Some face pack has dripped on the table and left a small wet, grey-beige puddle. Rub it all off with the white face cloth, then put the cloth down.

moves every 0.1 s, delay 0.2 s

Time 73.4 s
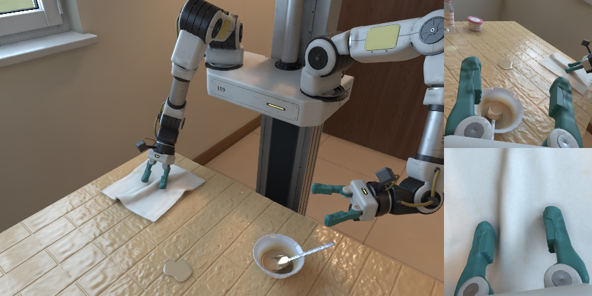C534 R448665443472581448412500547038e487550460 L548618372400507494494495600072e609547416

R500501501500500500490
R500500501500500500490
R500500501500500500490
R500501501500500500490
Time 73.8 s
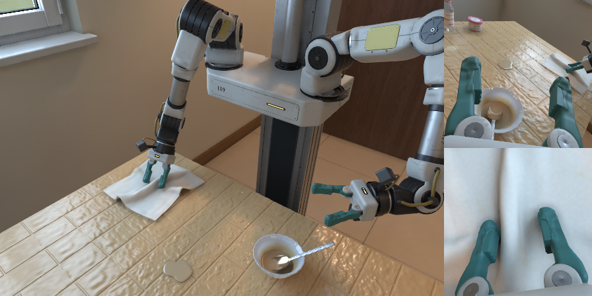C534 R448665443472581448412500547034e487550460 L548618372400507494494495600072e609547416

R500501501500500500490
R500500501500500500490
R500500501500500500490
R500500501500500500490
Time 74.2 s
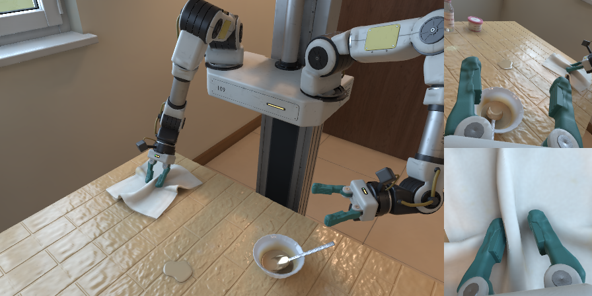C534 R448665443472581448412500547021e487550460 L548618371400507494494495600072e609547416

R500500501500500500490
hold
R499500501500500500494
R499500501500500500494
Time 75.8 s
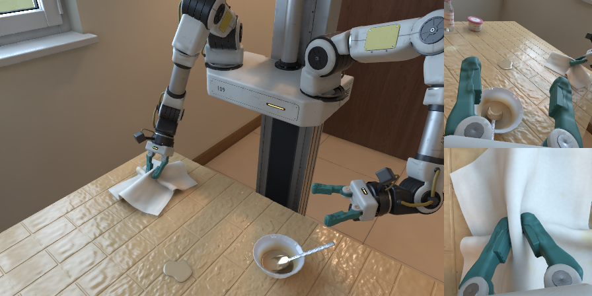C534 R448653441472581448412500548004e490538465 L548618371400507494494495600072e609547416

R506464464498495500500
R507471462498495501500
R507478465498496501500
R506486475499497500500
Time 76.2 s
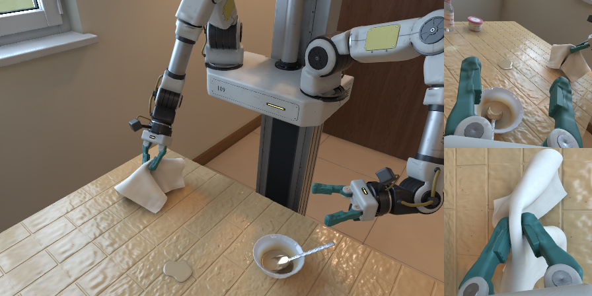C534 R450639428474580446410500543004e493527472 L548618371400507494494495600072e609547416

R503490485499498500500
R502495494
hold
hold
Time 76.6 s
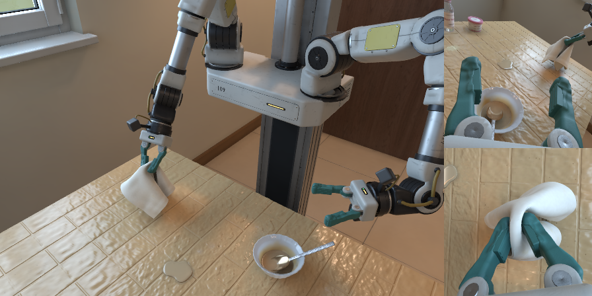C534 R452635420475579444409500540004e494525474 L548618371400507494494495600072e609547416

hold
hold
hold
R499500502
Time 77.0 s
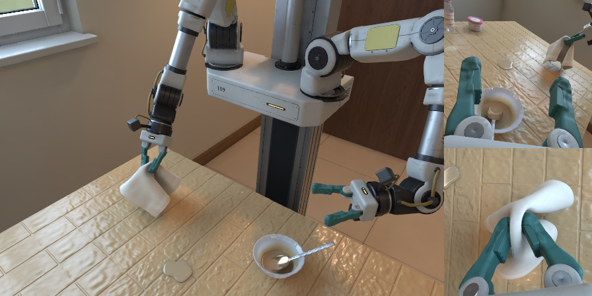C534 R452635420475579444409500540004e494525474 L548618371400507494494495600072e609547416

hold
hold
hold
hold
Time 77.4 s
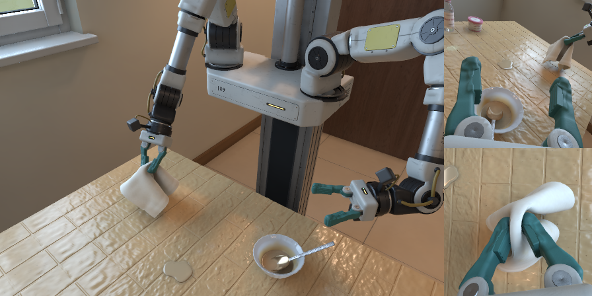C534 R452636420475579444409500540004e494526473 L548618371400507494494495600072e609547416

R501499496500499500500
R503499489499498500500
R505499478499497500500e497505495
R507499468498496500500e497508493
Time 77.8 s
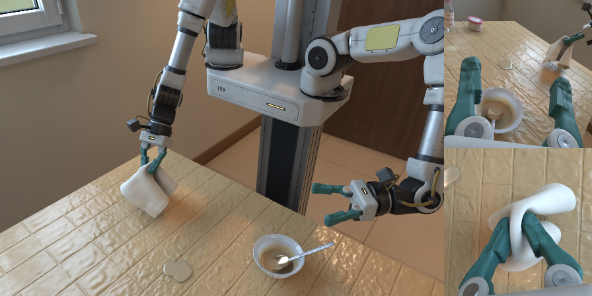C534 R452635418476579443408500539004e494526473 L548618372400507494494495600072e609547416

R510498457497495501500e497512490
R512499450497494501500
R512498446497494501500
R512498446497494501500
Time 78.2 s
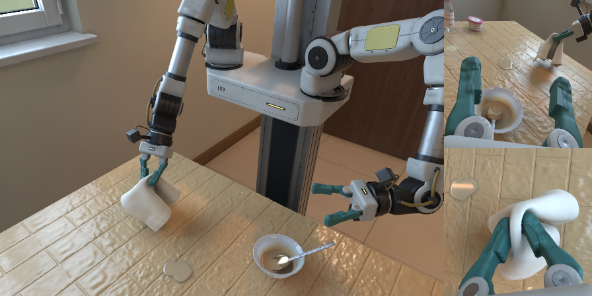C534 R456636399479577439405500532004e492531469 L548618371400507494494495600072e609547416

R513498445496494501500
R515500448496494501500
R520504456497495501500
R524509465498496500500
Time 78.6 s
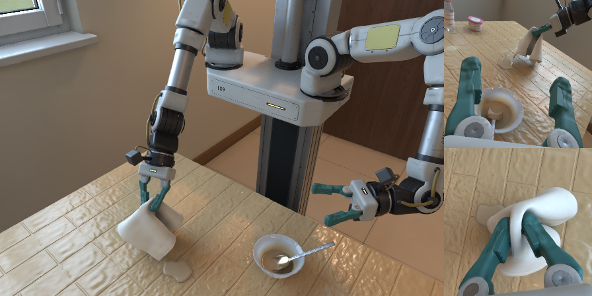C534 R462636377483574435403500525004e489540464 L548618371400507494494495600072e609547416

R530515476
R532519485499499500500
R533520490
R532521493
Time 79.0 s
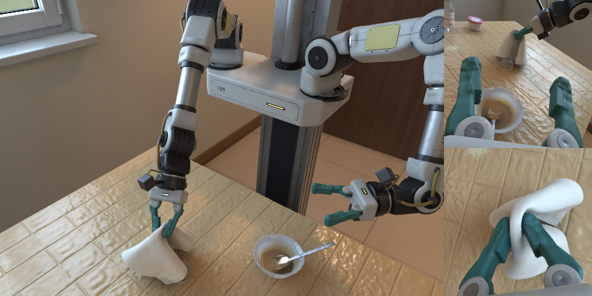C534 R473643368485574434403500522004e493550459 L548618371400507494494495600072e609547416

R527520496
R521519497
R517519497
R515519498
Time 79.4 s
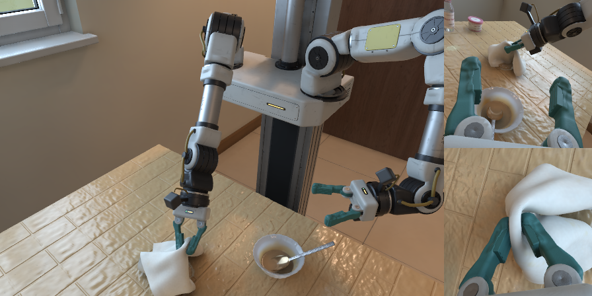C534 R483651365485574434403500522004e503558456 L548618371400507494494495600072e609547416

R513518499
R510516500
R507514500
R504513501
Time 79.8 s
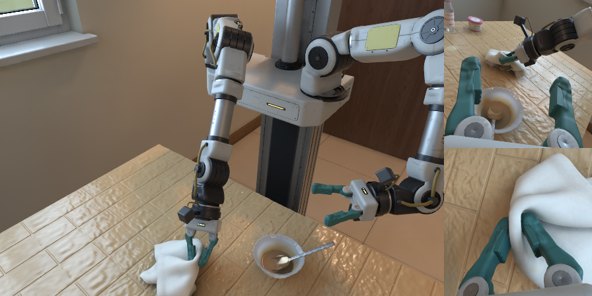C534 R488658364485574434403500522004e508566455 L548618371400507494494495600072e609547416

R502511501
R502509501
R502505501
hold
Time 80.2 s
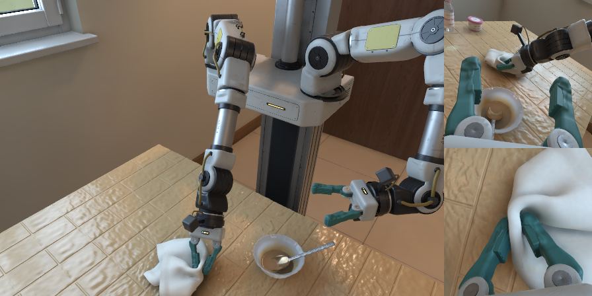C534 R489663364485574434403500522004e509571455 L548618371400507494494495600072e609547416

hold
hold
hold
hold
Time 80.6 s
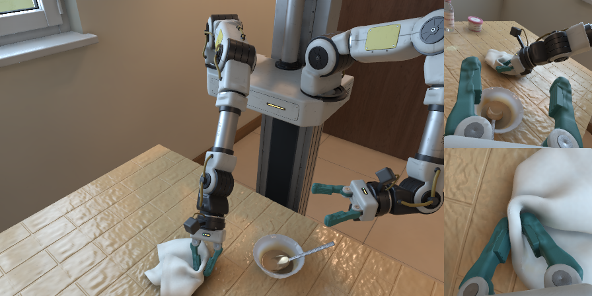C534 R490664364485574434403500522004e509572455 L548618371400507494494495600072e609547416

R500498501
hold
hold
hold
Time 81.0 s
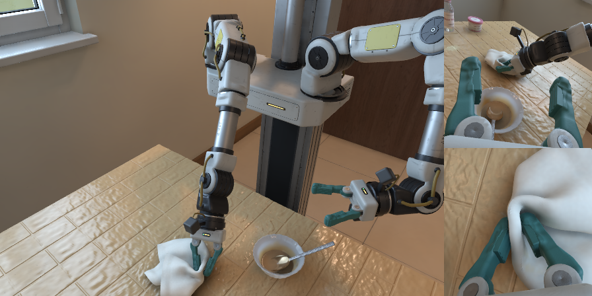C534 R490664364485573434403500522004e509572455 L548618371400507494494495600072e609547416

R497499498
R494499495
R491499496
R489498500
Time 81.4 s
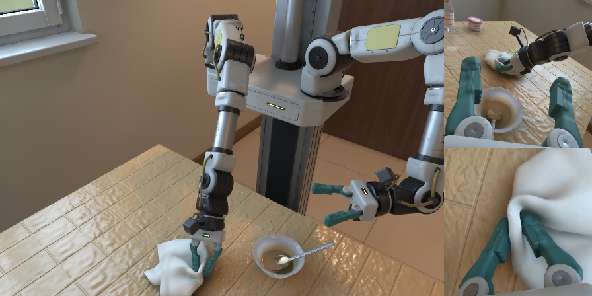C534 R488664362485574434403500522004e507573455 L548618371400507494494495600072e609547416

R490498505
R492498508
R496500511
R500500513
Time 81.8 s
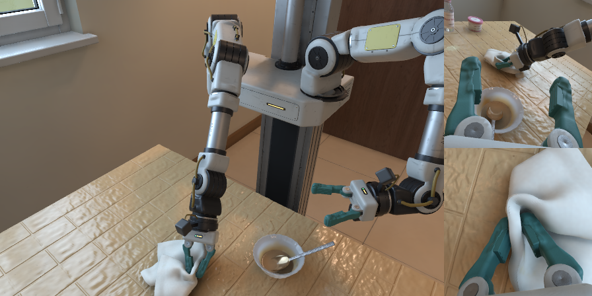C534 R485663364485573434403500522004e504572455 L548618371400507494494495600072e609547416

R505499511
R508499508
R510499503
R510500499
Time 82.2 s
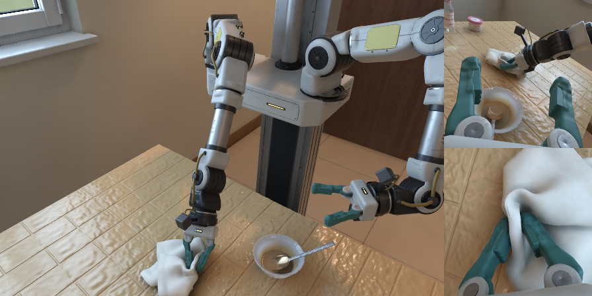C534 R486664367485573434403500522004e509569455 L548618371400507494494495600072e609547416

R507500493
R503500489
R496500488
R489500489
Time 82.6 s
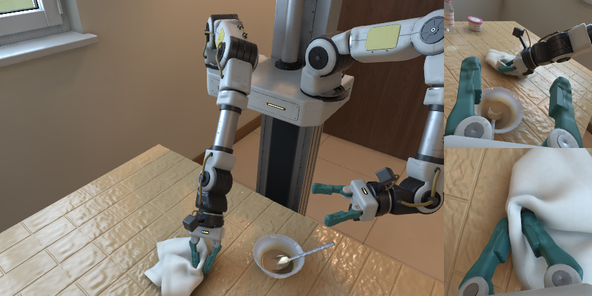C534 R489664364485574434403500522004e509572455 L548618371400507494494495600072e609547416

R483500493
R480499498
R482499507
R485499515
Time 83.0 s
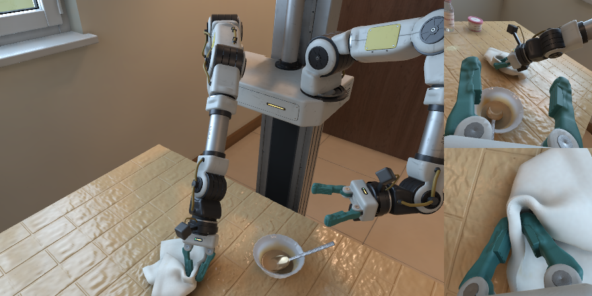C534 R483664361485574434403500523004e501575455 L548618371400507494494495600072e609547416

R492500521
R499500524
R506499522e518487501
R510499517
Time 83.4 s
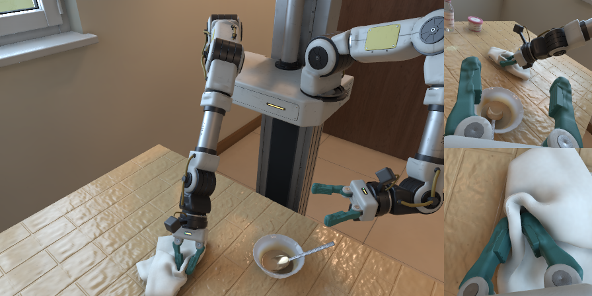C534 R480664368485573434402500522004e504570455 L548618371400507494494495600072e609547416

R513500506
R512500495
R507500484
R500499477
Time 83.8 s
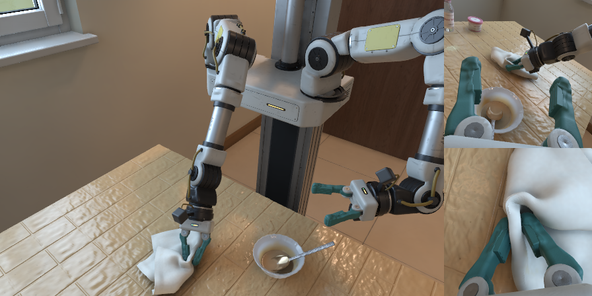C534 R484665371485573434403500522004e509568455 L548618372400507494494495600072e609547416

R490499473
R481499475
R472498485
R470498497
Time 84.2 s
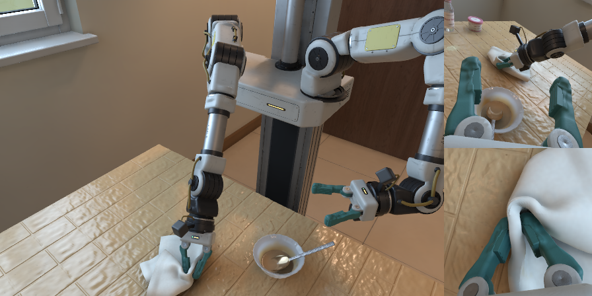C534 R481665360485574434403500522004e498577455 L548618371400507494494495600072e609547416

R475499513
R482500526
R493500537
R503500540
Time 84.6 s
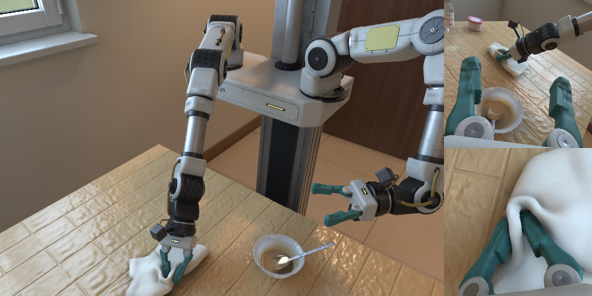C534 R471665365485573434402500522004e492574455 L548618371400507494494495600072e609547416

R511499533e528479500
R516500522e522489500
R516500505
R514500490
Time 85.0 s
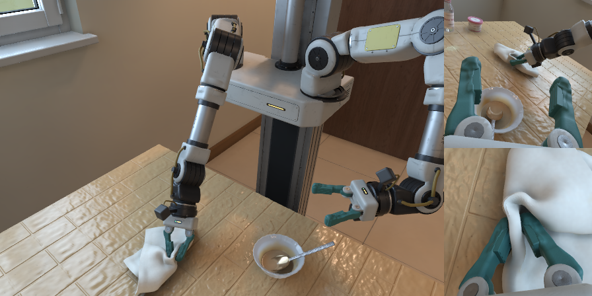C534 R475665376485573434403500522004e503565455 L548617372400507494494495600072e609547416

R506500475
R498500466
R486500465
R477499471
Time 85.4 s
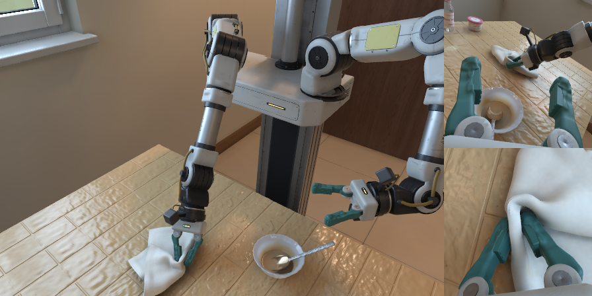C534 R477665366485574434403500522004e500571455 L548618372400507494494495600072e609547416

R469498485
R467498500
R474499517499499500500
R483499531
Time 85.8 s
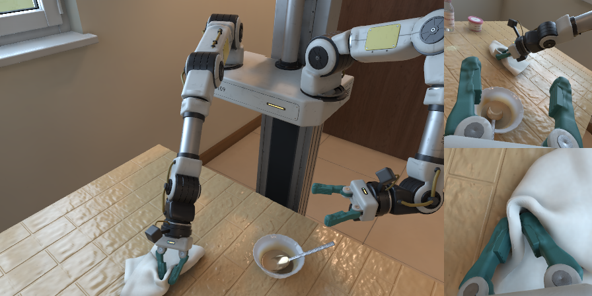C534 R467665360485574434403500523004e486580457 L548618371400507494494495600072e609547416

R495500540
R504500542e521469496
R512500534e525477498
R519499523e525486498
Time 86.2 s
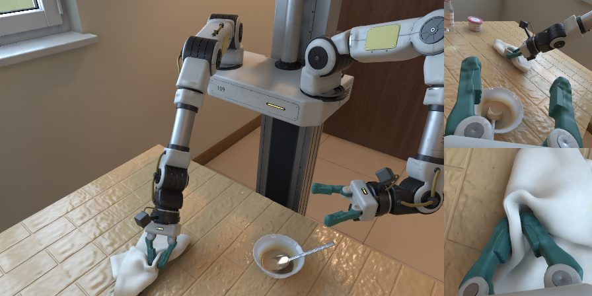C534 R464665375485573433402500522004e490567456 L548618371400507494494495600072e609547416

R528492508
R536485497
R542484489
R544488486
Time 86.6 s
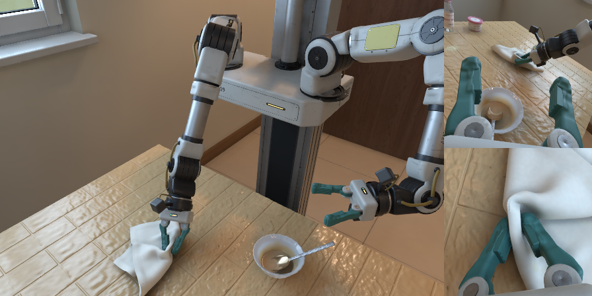C534 R476661377485573433402500522004e501561455 L548618371400507494494495600072e609547416

R540496484
R534503482
R525508480
R517511480
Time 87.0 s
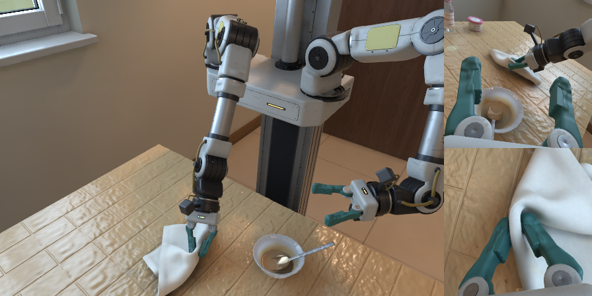C534 R491661370485573434402500522004e512563456 L548618371400507494494495600072e609547416

R510510484
R506508490
R503503496
hold
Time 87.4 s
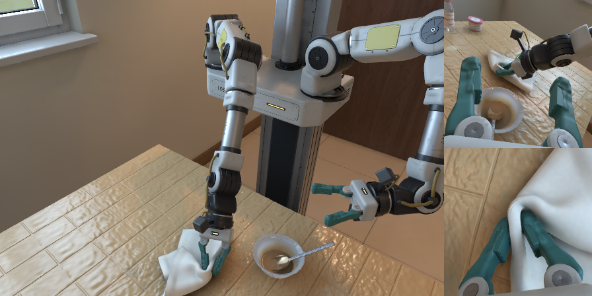C534 R495664364485574434402500522004e512573455 L548618371400507494494495600072e609547416

hold
hold
R496500496
R492500490
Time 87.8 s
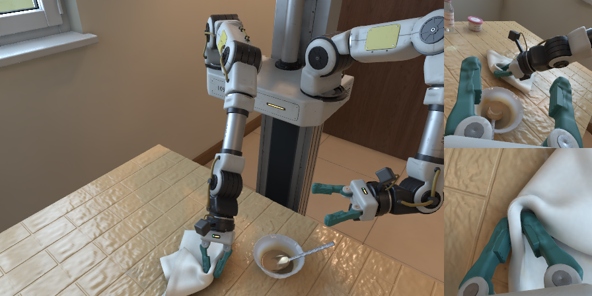C534 R495665364485573434402500522004e512573455 L548618371400507494494495600072e609547416

R486500484
R482500482
R474500487
R468499496
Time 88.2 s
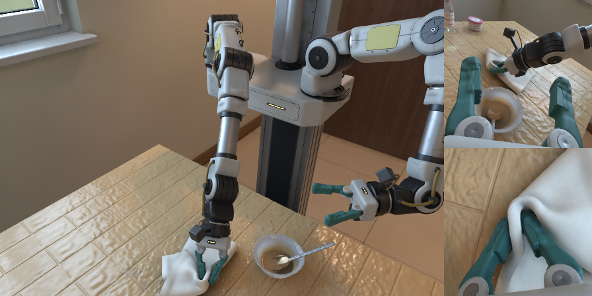C534 R491665358485573434402500522004e505580455 L548618372400507494494495600072e609547416

R468500511
R475500525
R487500539
R498500545
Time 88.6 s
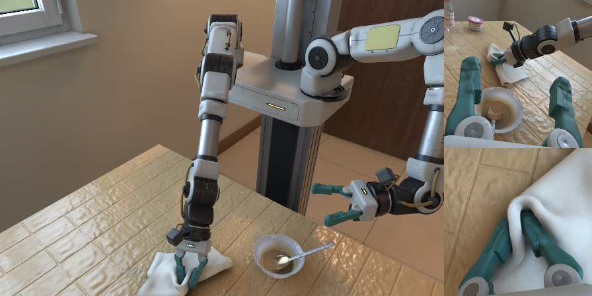C534 R478665362485573433402500522004e497577455 L548618371400507494494495600072e609547416

R509500542
R516500533
R519500516
R517500498
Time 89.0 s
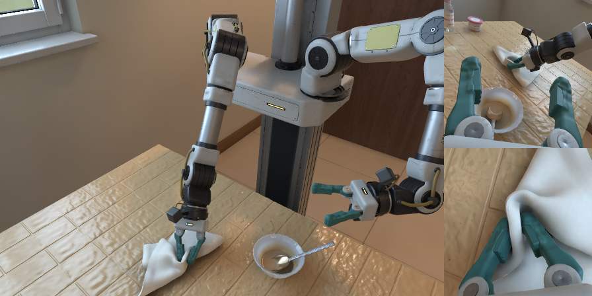C534 R482665376485573433402500522004e506565455 L548618372400507494494495600072e609547416

R510500479
R502500466500500500490
R490500460
R479500464
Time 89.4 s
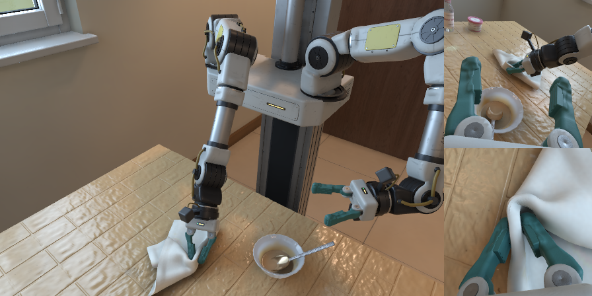C534 R485665367485574434402500522004e507569455 L548618372400507494494495600072e609547416

R469499475
R464499490
R466499509
R473500524
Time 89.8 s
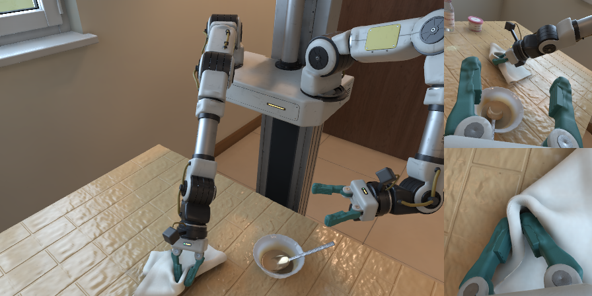C534 R476665358485573434402500522004e493581456 L548618371400507494494495600072e609547416

R486500538
R497500545
R507500544
R514500536
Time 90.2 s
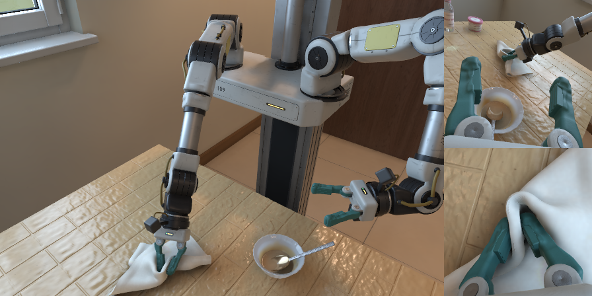C534 R469665370485573433402500522004e492569455 L548618371400507494494495600072e609547416

R518500518
R518500501
R512500482
R503500468
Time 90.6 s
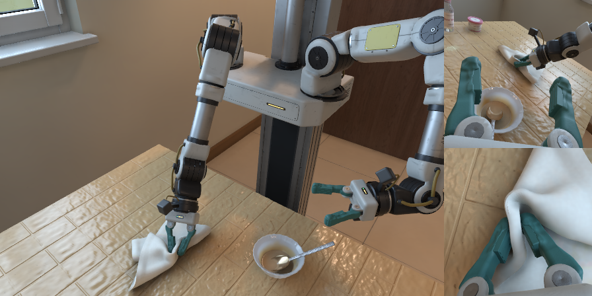C534 R475665378485573433402500522004e501564455 L548618372400507494494495600072e609547416

R491500461
R481500462
R471499473
R464499487
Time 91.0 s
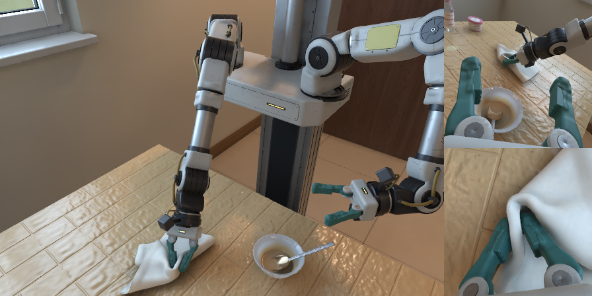C534 R474665364485574434402500522004e494574455 L548618372400507494494495600072e609547416

R465499506
R471500522
R484500537
R495500545e513461496
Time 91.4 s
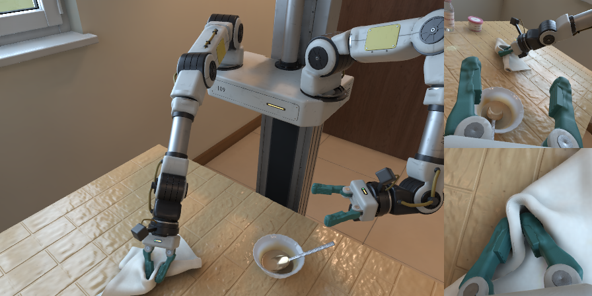C534 R461665363485573433402500522004e482578458 L548618371400507494494495600072e609547416

R505500545
R513500537
R518500521
R519500504
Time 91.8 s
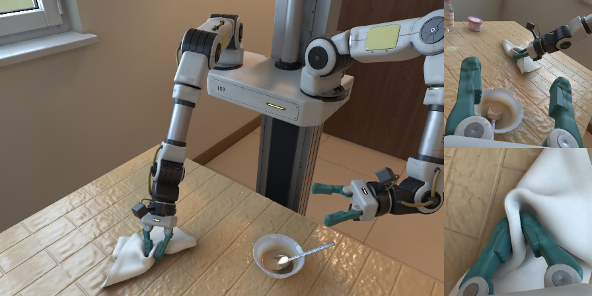C534 R462665379485573433402500522004e490564456 L548618372400507494494495600072e609547416

R513500485
R505500470
R494500462
R484500462
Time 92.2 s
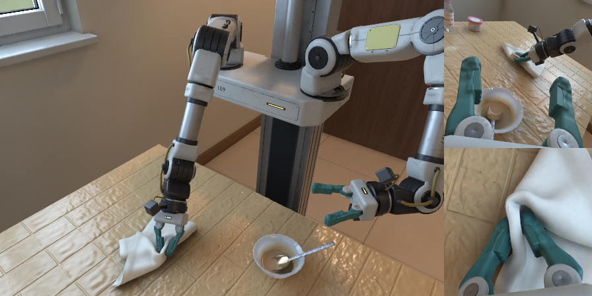C534 R467665374485573434402500522004e493566455 L548617372400507494494495600072e609547416

R473500472
R466496486
R473479502
R486461514
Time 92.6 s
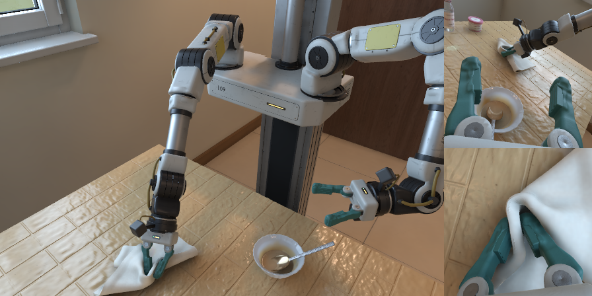C534 R458665362485574434403500522004e479580459 L548618371400507494494495600072e609547416

R495448523
R497449530501500500500
R496456538502503499500
R493465546502506499500
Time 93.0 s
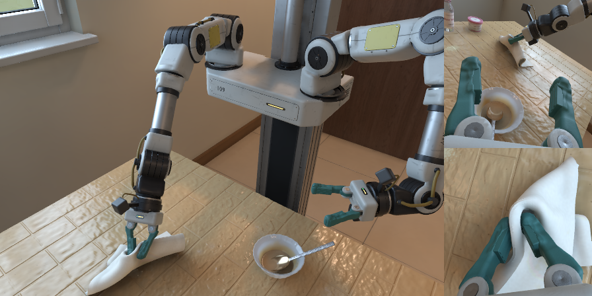C534 R454648370485573433403500522004e477557461 L548618371400507494494495600072e609547416

R491476554503509499500
R490486557503510499500
R489492559503511499500
R489495558503511499500
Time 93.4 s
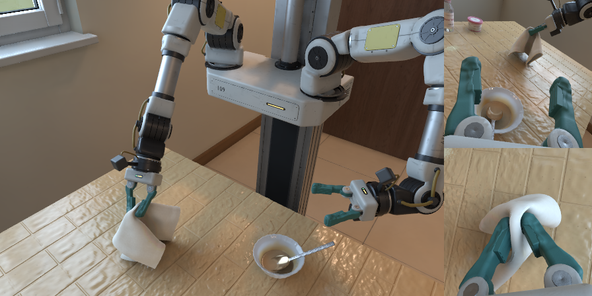C534 R451637389479575437405500532004e485538466 L548618372400507494494495600072e609547416

R490496553503510499500
R491496547503509499500
R494497534502507499500
R496498522501505499500
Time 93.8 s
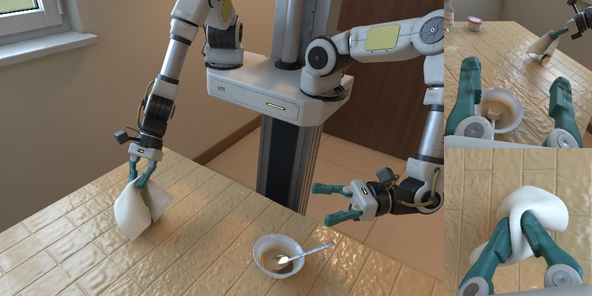C534 R446635411471578444411500545004e490529471 L548618372400507494494495600072e609547416

R498499512
hold
hold
hold
